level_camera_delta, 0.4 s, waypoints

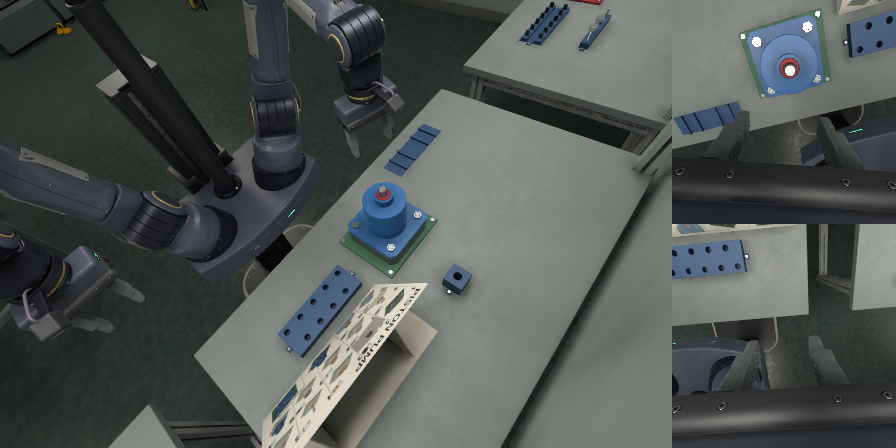R -440 446 152, 0 100 0, -66 0 -75, 50. L -25 511 505, 0 100 0, -87 0 -48, 70. Base. Camera 1649, -17 84 51, 98 19 0

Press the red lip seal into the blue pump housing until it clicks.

R500500500500500500500 L500496501501500500500 B500500500
